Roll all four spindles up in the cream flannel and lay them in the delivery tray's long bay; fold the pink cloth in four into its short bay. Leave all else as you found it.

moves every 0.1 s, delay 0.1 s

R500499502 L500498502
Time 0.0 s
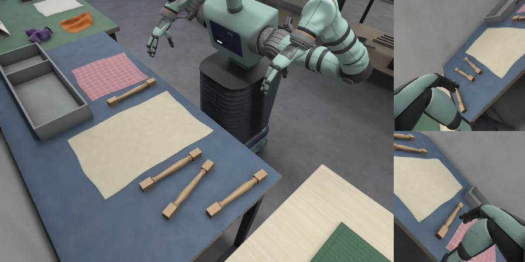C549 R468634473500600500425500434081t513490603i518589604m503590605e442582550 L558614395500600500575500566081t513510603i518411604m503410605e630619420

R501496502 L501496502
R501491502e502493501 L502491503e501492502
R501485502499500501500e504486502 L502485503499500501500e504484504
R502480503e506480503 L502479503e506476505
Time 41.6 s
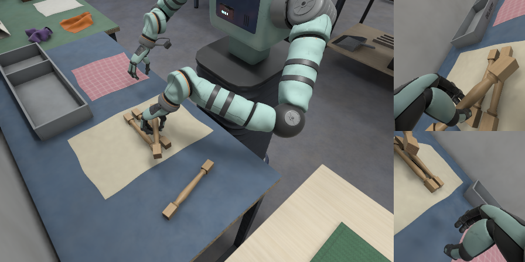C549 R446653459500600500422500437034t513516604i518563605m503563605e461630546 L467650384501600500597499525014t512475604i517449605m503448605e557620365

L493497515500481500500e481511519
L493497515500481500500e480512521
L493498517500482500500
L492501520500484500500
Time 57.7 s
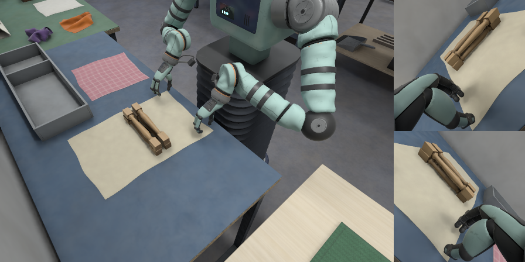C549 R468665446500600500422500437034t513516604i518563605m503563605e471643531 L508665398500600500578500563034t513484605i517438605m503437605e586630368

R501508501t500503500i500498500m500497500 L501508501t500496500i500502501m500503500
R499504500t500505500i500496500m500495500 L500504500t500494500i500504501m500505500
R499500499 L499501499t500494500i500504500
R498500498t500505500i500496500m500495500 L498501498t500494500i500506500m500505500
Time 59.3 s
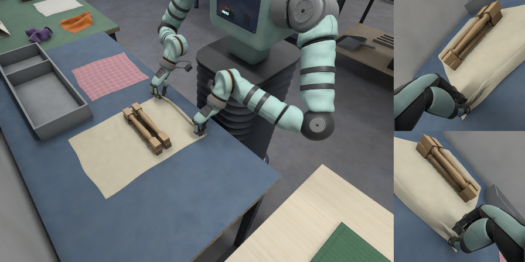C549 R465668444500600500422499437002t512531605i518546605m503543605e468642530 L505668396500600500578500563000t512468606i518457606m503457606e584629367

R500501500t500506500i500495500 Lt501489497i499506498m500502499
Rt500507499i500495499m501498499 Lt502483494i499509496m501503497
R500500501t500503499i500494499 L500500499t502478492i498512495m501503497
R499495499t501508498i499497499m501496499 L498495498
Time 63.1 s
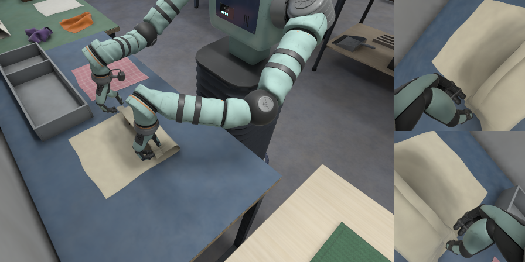C549 R430655415538587532433550445022t513522604i518557605m504556605e452623483 L468655367539587531567450554023t513478604i518442605m503443606e542610366

R496495497 L496495497
R491492493t500497500i500502500m500503500 L491492493499500501500t500502500i500498500m500498500
R483491487497500504500t500494500i500506500m500506500 L484491487497500504500t500506500i500494500m500495500
R477491482494500508500 L478491482494500507500
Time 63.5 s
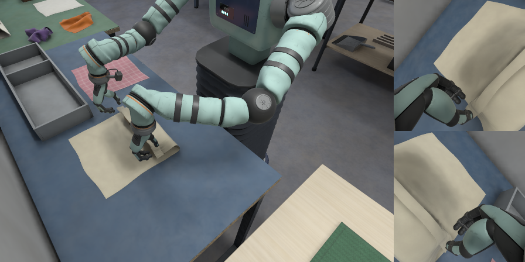C549 R427653412538587531432549445025t513521604i518558605m504558605e451618479 L465653364538587530568451555024t512479605i518442605m503442606e538608367

R474492480491500510500 L475492480492500510500
R473494480490500512500i500501500 L475494480490500513500
R474496481489500514500 L476495480489500514500
R474496481489500514500 L476496480489500513500
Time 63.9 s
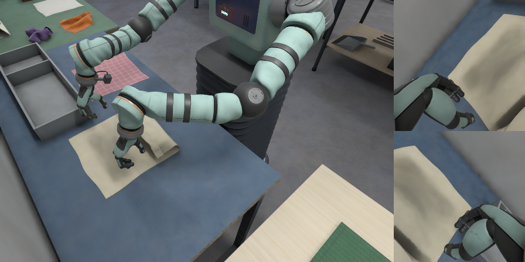C549 R414651402524595519426531440034t513516604i518563605m503562605e449613477 L453651355524595519574469560034t512484605i518437605m503438606e534605368

R474500481490500513500 L476500481489500513500
R475505481490500512500 L476506482490500512500
R478514483492500510500 L479514483492500510500
R482519486494500507500 L483518486494500507500
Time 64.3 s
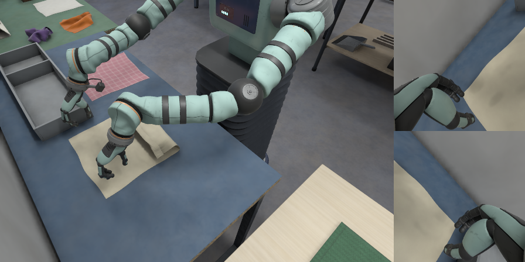C549 R402653393506600505423508437034t513516604i518563605m503563605e449610473 L442653345507600505577491563034t512484605i518437605m503438606e530604372

R488517491496500505500 L488516490496500505500
R492511495497500504500 L493511494497500504500
R497505498 L498504497
L501500500
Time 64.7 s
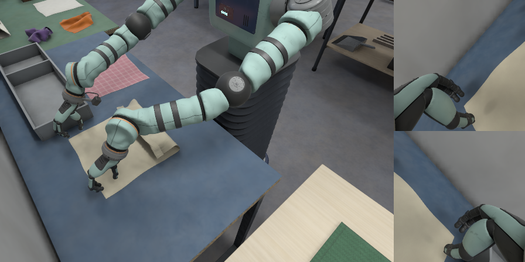C549 R397660389500600500422500437034t513516604i518563605m503563605e451607468 L436660341501600500578499563034t512484605i518437605m503438606e525603377

hold
hold
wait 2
R502498502 L503498502
hold
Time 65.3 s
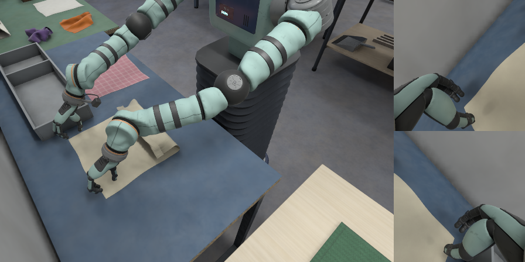C549 R396661389500600500422500437034t513516604i518563605m503563605e451607468 L436661341500600500578500563034t512484605i518437605m503438606e525603377

L503498502
R502498502
hold
hold
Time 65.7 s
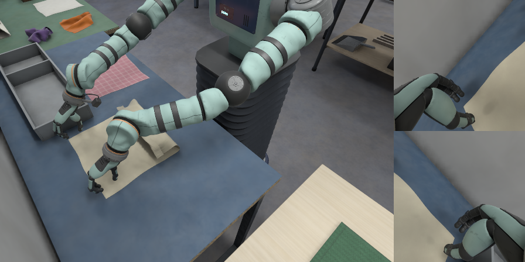C549 R397661389500600500422500437034t513516604i518563605m503563605e451608469 L436661341500600500578500563034t512484605i518437605m503438606e525603377

R502502502 L502502501
R502508502 L502508501
R501511501 L502511501
R501510501 L502511502
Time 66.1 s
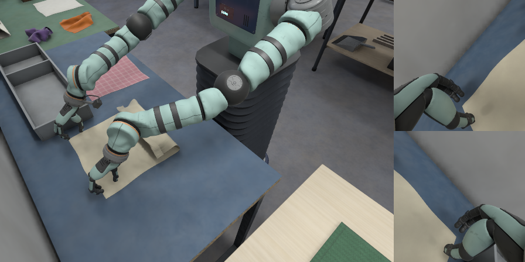C549 R397664389500600500422500437034t513516604i518563605m503563605e452607467 L436664341500600500578500563034t512484605i518437605m503438606e523603379

R502509502 L502509502
R503507502t500503500i500497500m500498500 L502506502t500495500i500503500m500504500
R503503503t500505500i500495500m500496500 L504502502t500493500i500505500m500506500
R504499504t500505500i500494500 L506499504i500505500
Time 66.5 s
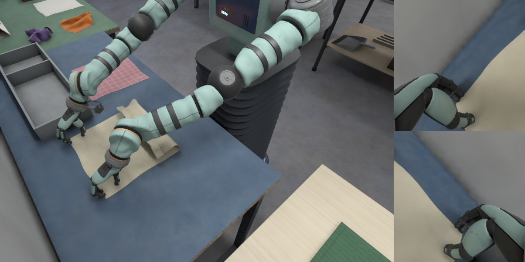C549 R397668389500600500422500437032t513517604i518561605m504562605e453607465 L436668341500600500578500563031t512482605i518438605m503440606e520603382

R505499504t500504500i500494500m500496500 L506499504t500494500i500505500m500506500
R505499504t500504500i500494500m500496500 L505499503t500495500i500506500m500506500
R504499504500500499500t500504500i500494500m500496500 L505499503t500495500i500506500m500506500
R503499504t500504500i500494500m500496500 L505499503t500495500i500506500m500505500
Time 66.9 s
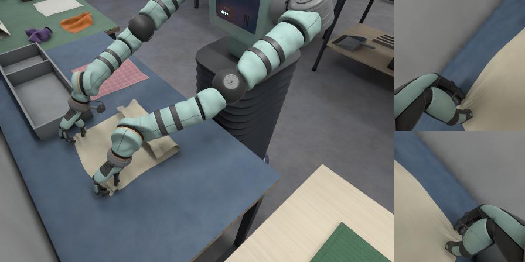C549 R398668390500600500422500437020t513523604i518554606m504556605e452610468 L437668342500600500578500563015t512475605i518446606m503448605e524606379

R504499503t500504500i500494500m500496501 L505499503t500495500i500506500m500506500
R504499503t500504500i500494500m500496501 L505499503t500495500i500506500m500505500
R504499504t499504500i500494500m500495500 L505499503t500495500i500506500m500505500
R504499504t499504500i500494500m500494500 L504499503t500495500i500506500m500505500
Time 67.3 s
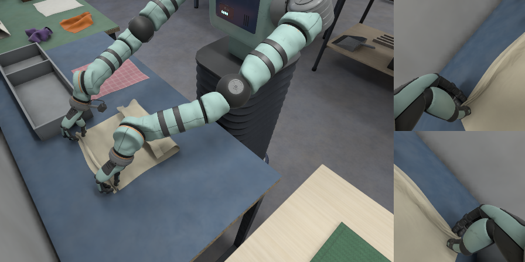C549 R399668391500600500422500437011t513527604i518548606m504552606e452612470 L438668343500600500578500563004t513469605i518452606m503454605e527607377

R504499504t500504500i500493499m500494500 L504499503t500495500i500506500m500505500
R503499503t500504500i500493498m500495500 L505499503t500494500i500507499m500506500
R502499502t500505500i500494498m500494500 Lt500493500i500507498m500506500
R502499502t500505500m500495500 Lt500493498i499506498m500502499
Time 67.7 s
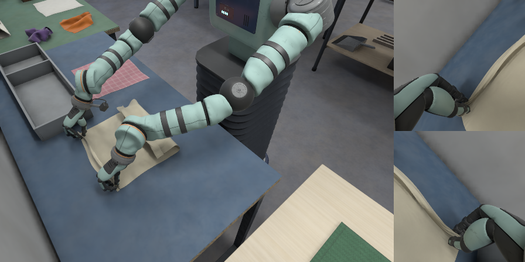C549 R400668391500600500422500437000t513530605i518542605m504545605e452613472 L439668343500600500578500563000t513467606i518456606m503458606e529608376

R502499502t500506500m500495500 L502500502t501486495i498510496m501504497
Rt500505499i499499499m500498499 L502500502t501479493i497514494m501507496
Rt501510497i499494498m500497499 Lt502477492i498516493m501508496
R501498502t501516494i498489496m500495497 L502498501i497515493
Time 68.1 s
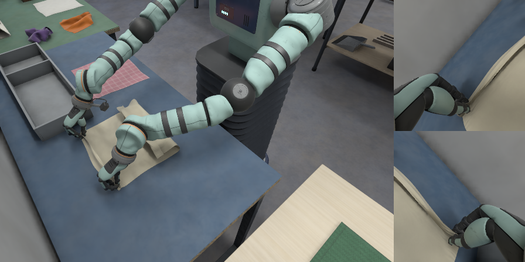C549 R400668392500600500422500437000t513532606i518543606m503542606e452613472 L440668344500600500578500563000t514467606i522457606m504459606e529609376

R503492503t502519493i498486495m500493497 L503492502i494514494
R504485503 L504485503
R505481504 L506481504
R505481504 L506482505i499516493
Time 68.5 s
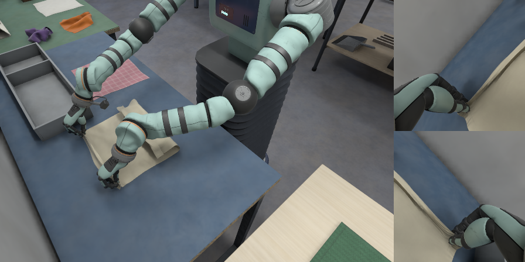C549 R401664392500600500422500437000t512532605i517542605m502540605e450615475 L440664344500600500578500563000t513466606i517456606m504460606e532609373

R503488503 L504488503
hold
hold
hold
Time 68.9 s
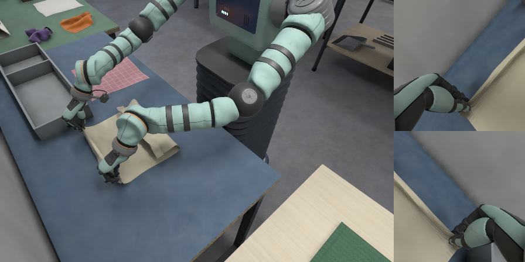C549 R402661393500600500422500437000t512532605i517542605m502540605e450615476 L441661345500600500578500563000t515466606i520456606m504460606e533609372

hold
hold
R506492504 L505492504
R510485507 L509485507
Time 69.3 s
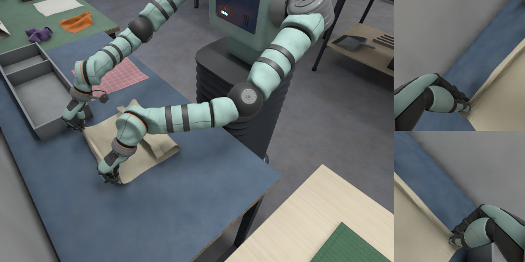C549 R402660393500600500422500437000t512532605i517542605m502540605e450616477 L441660345500600500578500563000t515466606i520456606m504460606e534609371

R516475512e495506515 L515476512e516500487
R522467516 L520468517e520499484
R527465520499500501500 L525466521500500501500
R530467523498500502500 L529468524499500502500
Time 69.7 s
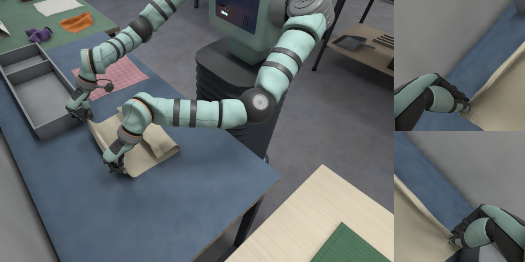C549 R409649398500600499422499437000t512532605i517542605m502540605e449620486 L448649351499600499578501563000t515466606i520456606m504460606e543610365

R532471525498500503500 L532472526498500503500
R534476527498500503500 L533476527498500503500
R536482529497500504500 L535482529497500504500
R538489530496500506500 L537488530495500506500
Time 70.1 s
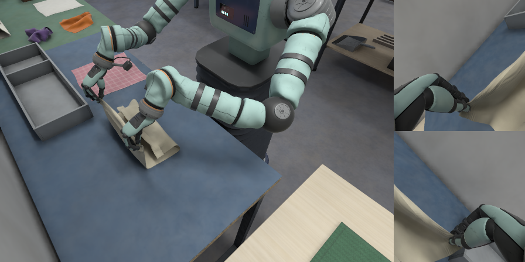C549 R423638410494600495423492437000t512532605i517542605m502540605e452629495 L462638362494600496577508563000t515466606i520456606m504460606e556614361

R538498531494500508500e515522531 L538497531494500507500
R538506531493500509500e516520537 L537506530493500508500e531518504
R534515528493500509500e517517539 L533515528493499509500e531519507
R529522523493500508500e516513540 L528522524493500509500
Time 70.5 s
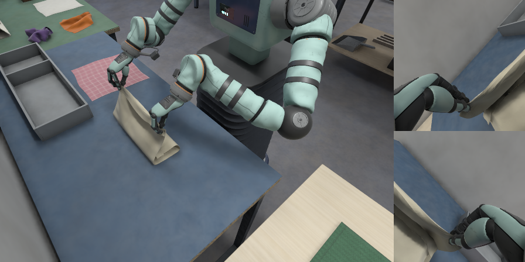C549 R441639424480596483425474439000t512532605i517542605m502540605e459638511 L479640376480597484575526561000t515466606i520456606m504460606e570622363

R523527518494500507500e512508536 L521526519494500507500
R517529513495500506500e509504531 L516527513495500506500
R510528508496500505500e506501523 L510527508496500505500
R506525504497500504500 L505524505497500504500
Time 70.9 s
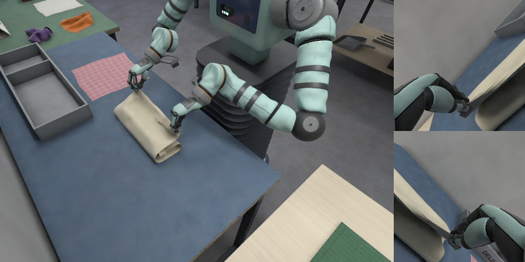C549 R448652430470592476428461442000t512532606i517541605m502539605e464640525 L486652381470592476571539558000t514466606i520456606m504460606e580628366

R503520502498500502500 L503520503498500503500
R501516501499500501500 L502515501498500502500t500479492
R500508501499499501500t502513495i500494497m501501498 L501508501t499487495i497509496m499501498
Rt501499498i501508501m500510500 Lt499501498i499494500m499490500
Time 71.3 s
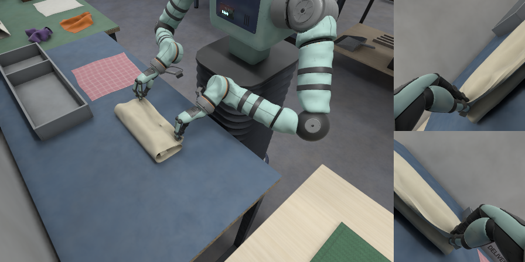C549 R448659430468591474429458443000t512532606i517541605m502539605e465640528 L487659382467591473570542557000t514466606i520456606m504460606e582630368

Rt501490499i501515501m501517500 Lt498512499i499488500m499485500
Rt501489499i500517501 Lt499514499i499487499m500486500
Ri500515499m501510500 Lt499513499i499489499m500489500
Rt500495500i500507498 Li499495500
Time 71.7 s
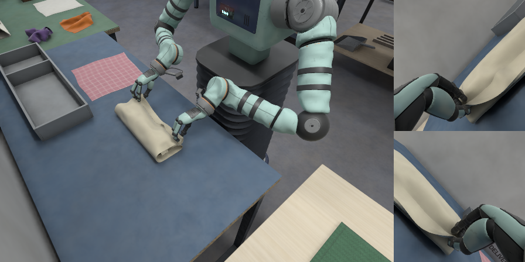C549 R448659430468591473430458443021t513522604i518556606m503556605e465640528 L487659382467591473570542557020t513477605i518444605m503445605e582630368

Ri500502499m500502500 Lt500502500m500497500
R502498501i500499500 L501498501
R506494505 L506493505i500501500
R509488507501501499500t500497500i500502500m500503500 L508488508501500499500t500502500i500498499m500498500
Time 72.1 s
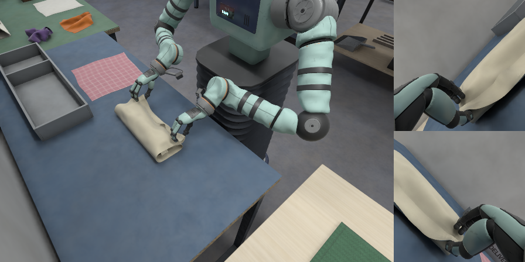C549 R449659430468591473430458443025t513521604i518558605m503558605e466640529 L487658382467591473570542557025t513479605i517442606m503442605e583630369

R507481499505501494500t500492500i500508500m500509500 L500482507505500494500t500508500i500493500m500492500e490499499
R501476489509500489500t500487500i500514500m500514500 L490477504509500489500t500513500i500487500m500487500
R495477482511500487500t500483500i500517500m500517500e500504454 L482477500511500486500t500517500i500483500m500483500
R491480478511500486500t500481500i500518500m500518500e500501449 L478480497511500486500t500518500i500482500m500482500
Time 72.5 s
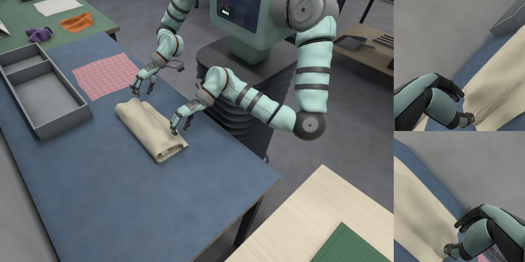C549 R450650427481597484424475439049t513509605i518570606m503570605e467643516 L485650385481597485575525562047t512490605i517431606m503430605e573630369

R487489475510500487500t500481499i500518499m500518500e498496452 L474489493510500487500t500519499i500484500m500482500
R484499475509500489500t500486498i500513498m500514500 L472499490509500489500t500515498i500489499m500486499
R485503479507500492500 L476503490507500492500i500492498
R489503485504500495500t500497499 L483503492504500495500m500496500
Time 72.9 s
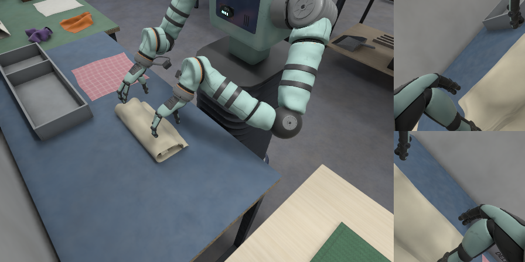C549 R445648418497600497422496437081t513491604i518588605m503588605e465640498 L474648381497600497577504563081t512508604i518415605m503413605e559626369

R494501493 L491501496502500498500
R499499499500500500500
R501499501
hold
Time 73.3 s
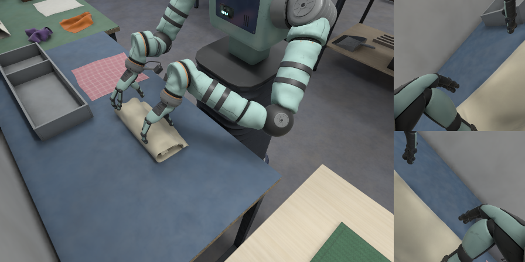C549 R443649415500600500422500437081t513489603i518586605m503590605e465639496 L471649380500600500577500563081t512511603i518411604m503410605e557625369

hold
hold
R500499500 L500500500
R499499500 L499500500
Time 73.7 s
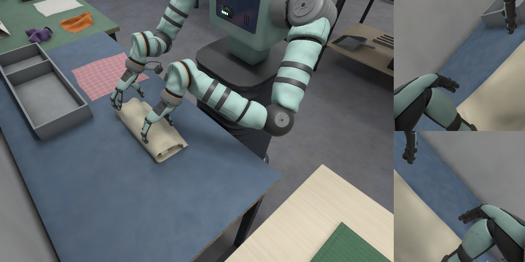C549 R442649415500600500422500437081t513489603i518586605m503590605e464639496 L471649380500600500577500563081t512511603i518411604m503410605e557625369

L500499500
hold
L501498501
hold
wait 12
